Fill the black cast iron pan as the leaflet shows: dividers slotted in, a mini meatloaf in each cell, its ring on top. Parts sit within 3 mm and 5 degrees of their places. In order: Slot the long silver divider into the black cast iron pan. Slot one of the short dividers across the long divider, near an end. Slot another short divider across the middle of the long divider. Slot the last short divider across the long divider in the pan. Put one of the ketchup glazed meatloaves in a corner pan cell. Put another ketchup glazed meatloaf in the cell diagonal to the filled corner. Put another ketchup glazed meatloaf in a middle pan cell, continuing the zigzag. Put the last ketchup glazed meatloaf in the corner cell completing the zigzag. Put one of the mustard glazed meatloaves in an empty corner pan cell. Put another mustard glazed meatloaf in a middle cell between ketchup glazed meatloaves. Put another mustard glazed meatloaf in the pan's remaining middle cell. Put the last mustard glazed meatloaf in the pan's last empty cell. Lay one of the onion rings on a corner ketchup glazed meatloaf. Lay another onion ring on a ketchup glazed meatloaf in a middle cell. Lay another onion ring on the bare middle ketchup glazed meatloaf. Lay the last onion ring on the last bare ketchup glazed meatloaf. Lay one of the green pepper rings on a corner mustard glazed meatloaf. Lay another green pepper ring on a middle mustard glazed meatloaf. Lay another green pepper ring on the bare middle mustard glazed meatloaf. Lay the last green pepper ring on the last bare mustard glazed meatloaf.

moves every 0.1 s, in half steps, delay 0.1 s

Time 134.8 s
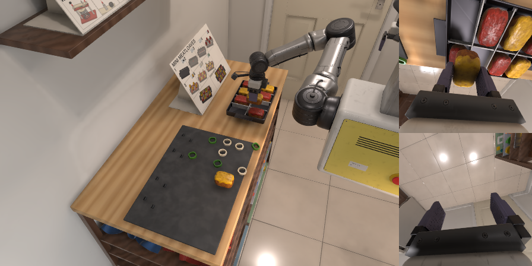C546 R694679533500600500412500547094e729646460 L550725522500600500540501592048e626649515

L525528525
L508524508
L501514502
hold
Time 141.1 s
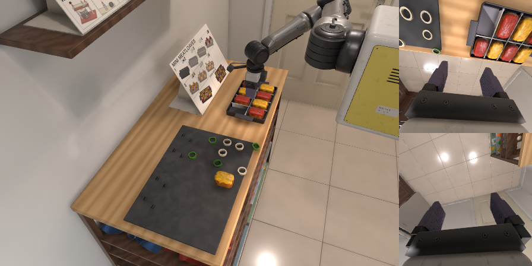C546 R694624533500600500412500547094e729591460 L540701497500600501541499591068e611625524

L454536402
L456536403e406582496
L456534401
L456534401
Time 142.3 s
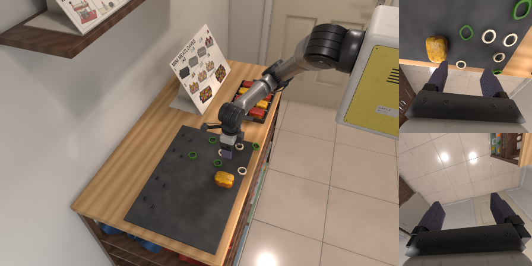C546 R694624533500600500412500547094e729591460 L513723436500600501541499591068e567685497

L473546424500500500500e527578354
L485546445e522546400
L494538476e519522447
L497526495e513508479
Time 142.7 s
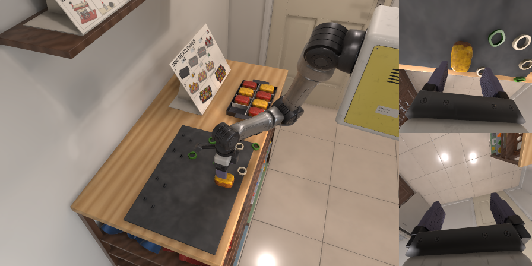C546 R694624533500600500412500547094e729591460 L508732420501600500541500591068e572702468

L500514500
hold
hold
hold
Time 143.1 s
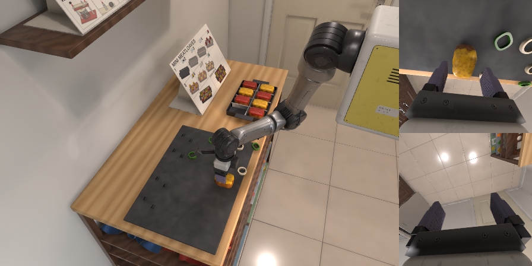C546 R694624533500600500412500547094e729591460 L508736419500600501541499591068e574703465

L499514498500496500495e504504493
L497526495498494500500e507504489
L499530498e506504491
L498524501
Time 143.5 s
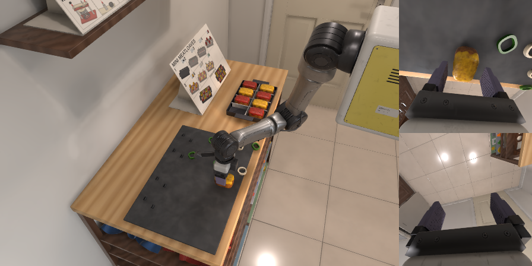C546 R694624533500600500412500547094e729591460 L507740419500600500538500592065e574704464

L500514502
hold
hold
L500500500500500500482
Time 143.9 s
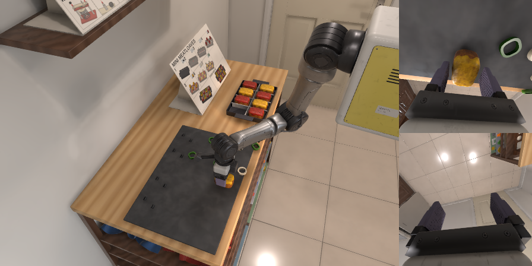C546 R694624533500600500412500547094e729591460 L507742419500600500538500592063e575704464

hold
hold
hold
hold
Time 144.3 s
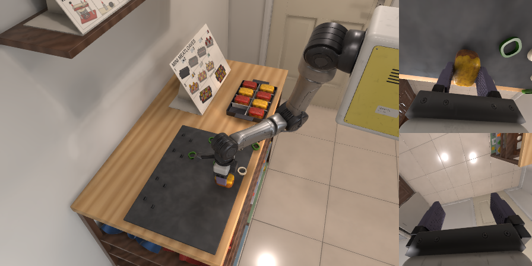C546 R694624533500600500412500547094e729591460 L507742419500600500538500592048e575704464

hold
L500502500500500500496
L500498500
L500486500
L502470500502500500500
L504452509
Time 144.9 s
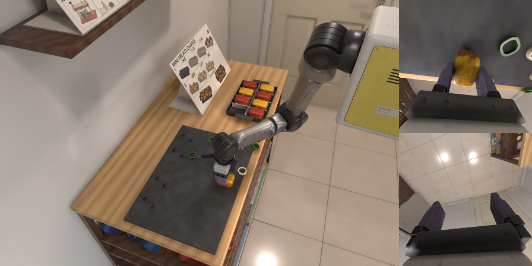C546 R694624533500600500412500547094e729591460 L507740419500600500538500592048e575704464

L506442524
L509446549e498482551
L513456571e496462592
L519470591500502498500e508448609
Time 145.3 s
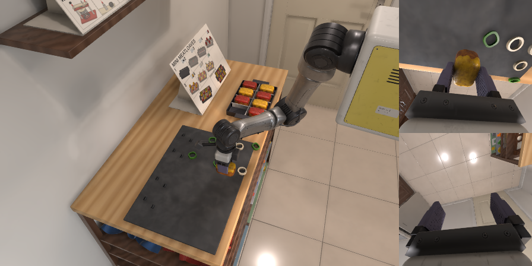C546 R694624533500600500412500547094e729591460 L509729426500600500538500592048e574702469

L522480602
L523490607
L523496607
L521496608500500500500
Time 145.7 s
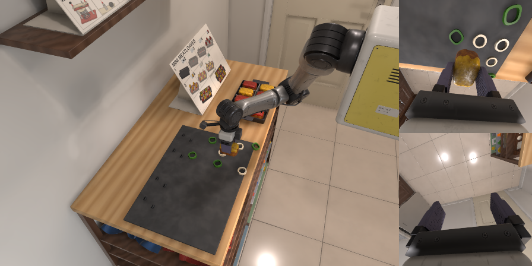C546 R694624533500600500412500547094e729591460 L514726448501600500539499592048e580692489

L521496608
L523496609
L523496609
L523496609
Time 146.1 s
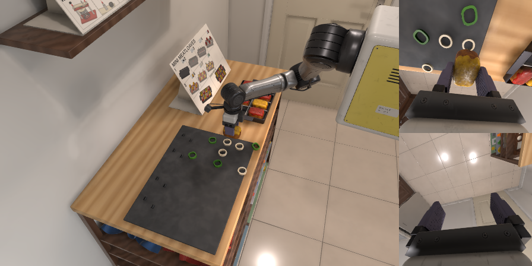C546 R694624533500600500412500547094e729591460 L519725471501600500539500592048e593682500

L523496609
L523496607
L523496607
L523498609
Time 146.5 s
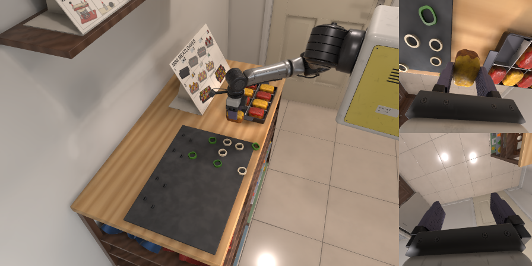C546 R694624533500600500412500547094e729591460 L523724494501600500539500592048e602671507

L523500609
L522506602
L519514591
L513522565
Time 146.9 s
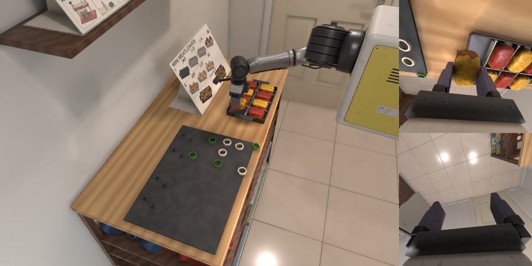C546 R694624533500600500412500547094e729591460 L528725516501600500539500592048e608663511

L506528534
L503524513
L500514502
hold
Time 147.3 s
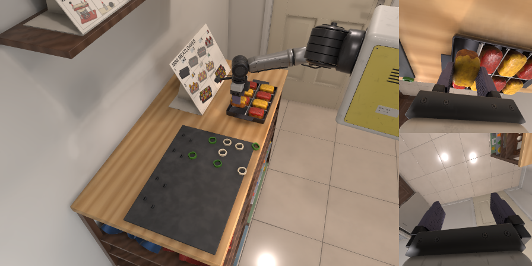C546 R694624533500600500412500547094e729591460 L530730523501600500539500592048e608663511

hold
L500500500
hold
L500502500
L500518500
L500536500
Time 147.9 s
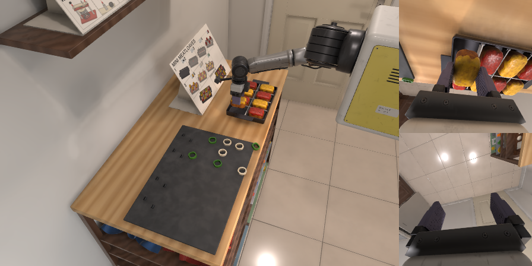C546 R694624533500600500412500547094e729591460 L530731523501600500539500592048e607663511

L500546500
L500544500
L500534500
L500524500500500500510
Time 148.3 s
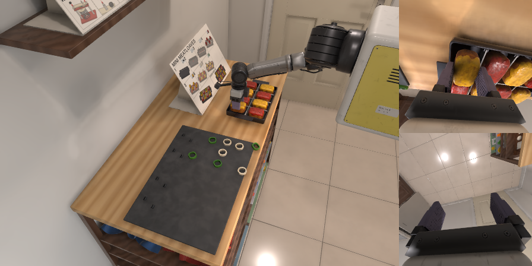C546 R694624533500600500412500547094e729591460 L530740523501600500539500592048e605667509

L500512502500500500508
hold
hold
hold
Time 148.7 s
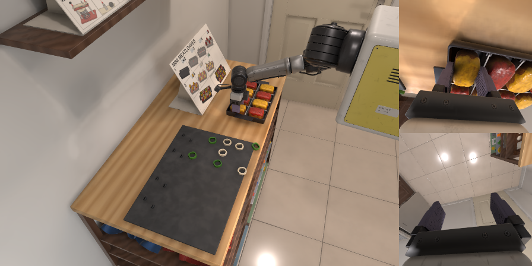C546 R694624533500600500412500547094e729591460 L530743523501600500539500592051e605669508

hold
hold
hold
L500480500
L499462498
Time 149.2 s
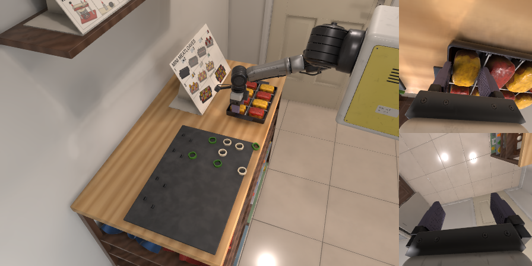C546 R694624533500600500412500547094e729591460 L530742523501600500539500592056e605669508

L495450486501500502500
L492450467
L484458440
L474470422
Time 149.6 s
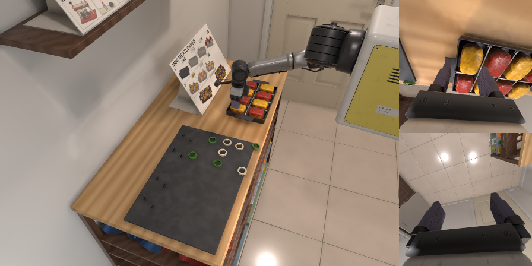C546 R694624533500600500412500547094e729591460 L528732518500600501539499592056e607666509

L469484406
L469494400
L469500398
L469504398
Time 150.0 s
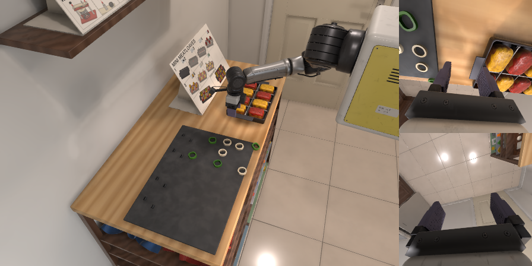C546 R694624533500600500412500547094e729591460 L522729498500600501539499592056e603670507

L471514400
L472522405
L476532420
L483540442
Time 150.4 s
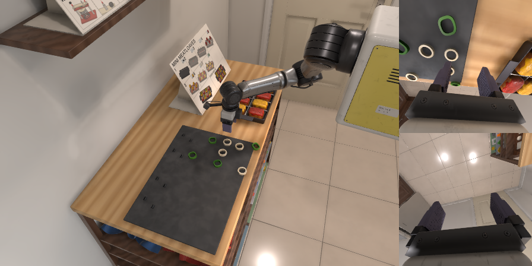C546 R694624533500600500412500547094e729591460 L516732478500600501539499592056e595679501

L492544467
L496540485
L499528496
L500516500
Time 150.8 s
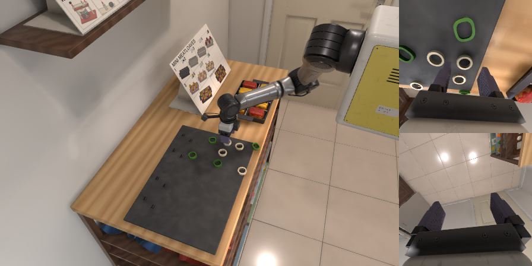C546 R694624533500600500412500547094e729591460 L514741471500600501539499592056e591685496

hold
L500502500
hold
hold
L498514500500500500494
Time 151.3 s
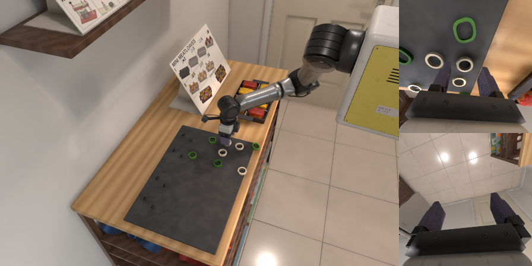C546 R694624533500600500412500547094e729591460 L514742471500600501539499592056e591686495

L498526500
L499530498
L500526498
L500514500
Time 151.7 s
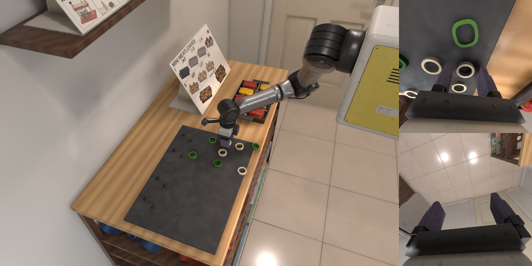C546 R694624533500600500412500547094e729591460 L514747471500600501539499592050e591687494

hold
hold
L500500500500500500482
hold
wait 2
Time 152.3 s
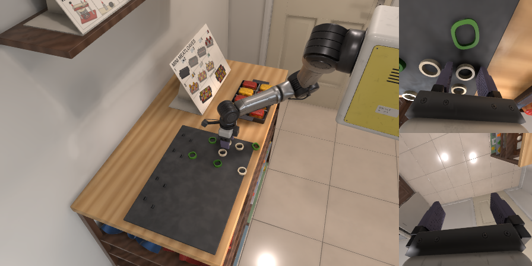C546 R694624533500600500412500547094e729591460 L514749471500600501539499592050e591687494

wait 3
L500500500500500500494
hold
hold
L500484500
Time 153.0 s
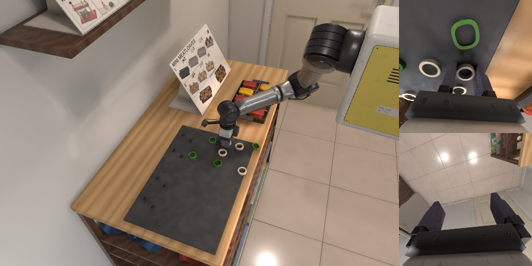C546 R694624533500600500412500547094e729591460 L514749471500600501539499592036e591687494

L500466502
L503450511
L507442520
L515444539
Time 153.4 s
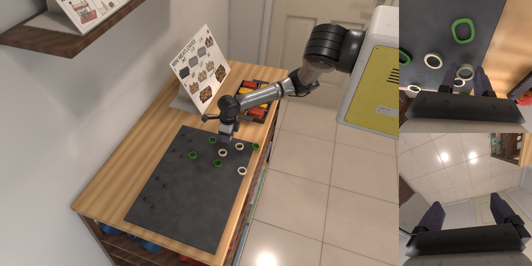C546 R694624533500600500412500547094e729591460 L514741472500600501539499592036e591685496

L521452559
L530464579
L535476593
L537486600
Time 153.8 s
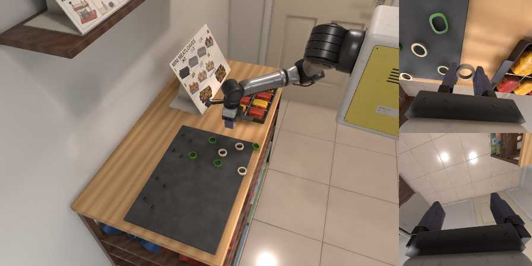C546 R694624533500600500412500547094e729591460 L519731486500600501539500592036e597678502

L537492602502500500500
L536496604
L538496604
L536494604
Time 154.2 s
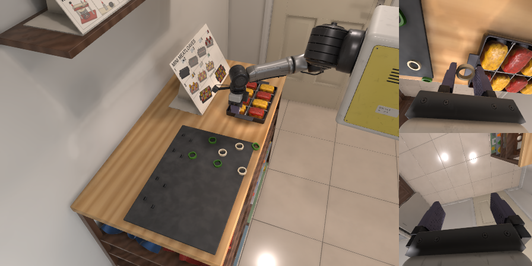C546 R694624533500600500412500547094e729591460 L527730508500600501539499592036e606668508

L537494602
L539496602
L539496602
L536496604
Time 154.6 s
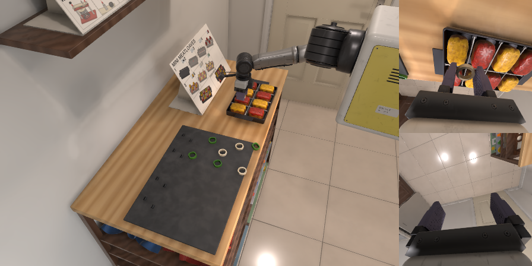C546 R694624533500600500412500547094e729591460 L536729530500600501539499592036e612660511

L536494604
L537496602
L537500600
L534506597
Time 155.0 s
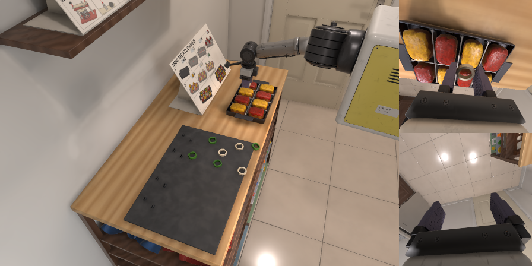C546 R694624533500600500412500547094e729591460 L544728552500600501539499592036e612655514

L532514588
L522522561
L513528532
L504526509
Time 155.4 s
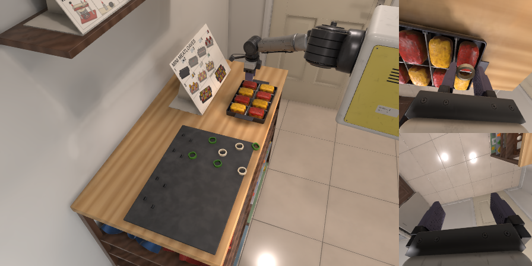C546 R694624533500600500412500547094e729591460 L549731568500600501539499592036e607654516

L501516502
L500506500
hold
hold
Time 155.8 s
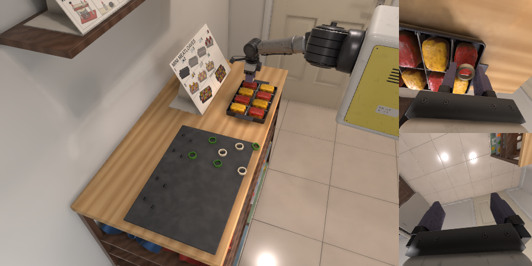C546 R694624533500600500412500547094e729591460 L550734568500600501539499592036e605656516

hold
L500512500
L500524500
L500528498
L500522500500500500511
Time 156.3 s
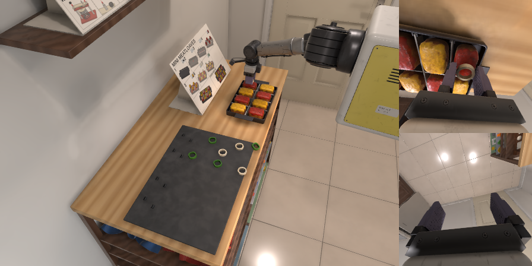C546 R694624533500600500412500547094e729591460 L550737568500600501539499592036e604657516

hold
hold
L500500500
hold
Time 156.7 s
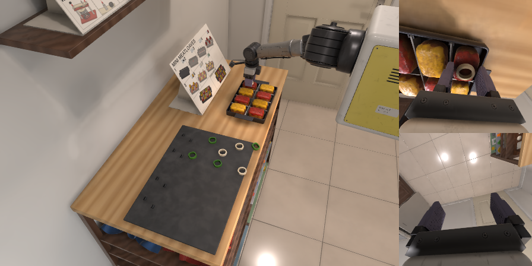C546 R694624533500600500412500547094e729591460 L550739568500600501539499592047e602659515

hold
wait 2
L499482498
L498464491498500500509
L496454474
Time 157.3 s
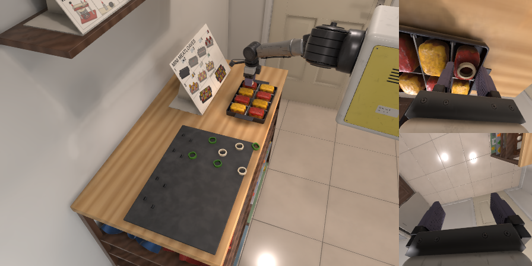C546 R694624533500600500412500547094e729591460 L549737568500600501539499592047e603658515

L490458450
L484472422
L478484404
L477492393
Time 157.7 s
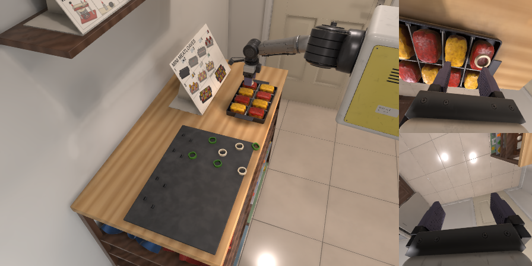C546 R694624533500600500412500547094e729591460 L547729556500600501539499592056e611654515

L477498391
L477502391
L475502391
L477500393
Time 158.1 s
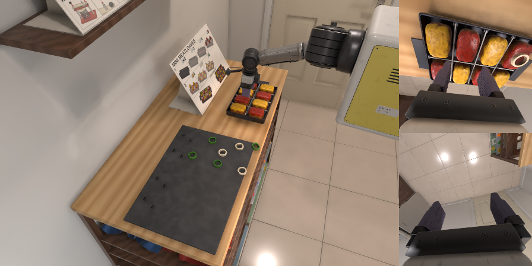C546 R694624533500600500412500547094e729591460 L542729533500600501539499592056e616657511

L477502393
L477502393
L475500393
L477500393
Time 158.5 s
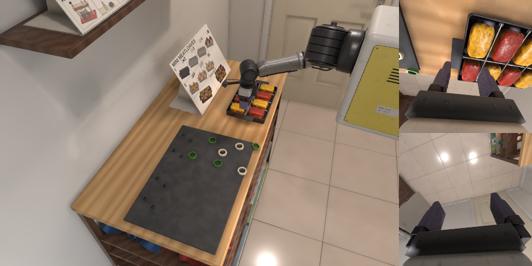C546 R694624533500600500412500547094e729591460 L537729510500600501539499592056e617663507

L477502393
L477502393
L477504393
L478512398
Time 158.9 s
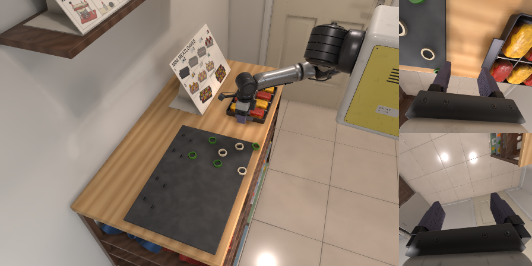C546 R694624533500600500412500547094e729591460 L532729487500600501539499592056e612672502

L479522402
L481532417
L487542437
L493546463
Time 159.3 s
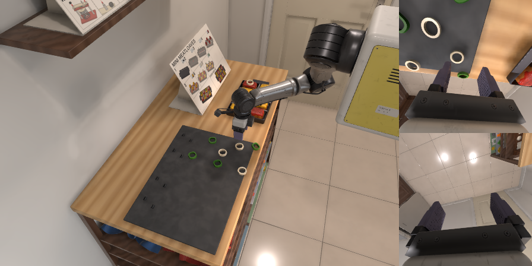C546 R694624533500600500412500547094e729591460 L527734468500600500539500592056e605682495

L498542483
L499528496
L500516500
L500506500
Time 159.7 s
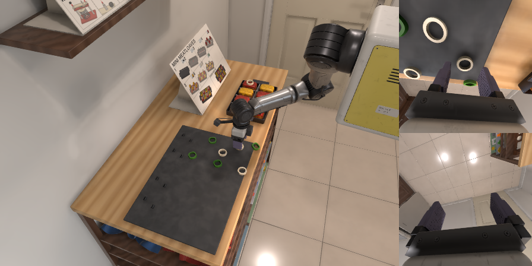C546 R694624533500600500412500547094e729591460 L527742464500600500539500592056e604686490

hold
hold
hold
L500514500500500500494
L500528500
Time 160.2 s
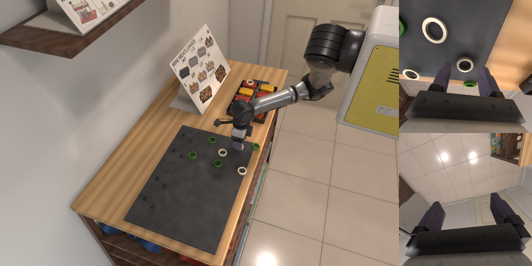C546 R694624533500600500412500547094e729591460 L527742464500600500539500592056e604687490

L500530498
L500524498
L500514500
hold
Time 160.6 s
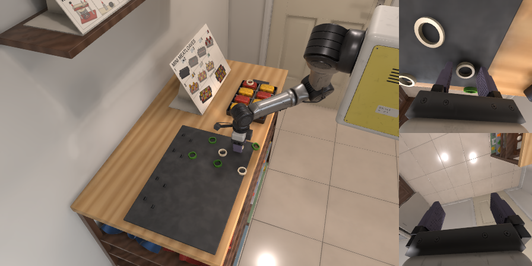C546 R694624533500600500412500547094e729591460 L527748464500600500539500592050e603688488

hold
L500498500500500500482
L500500500
hold
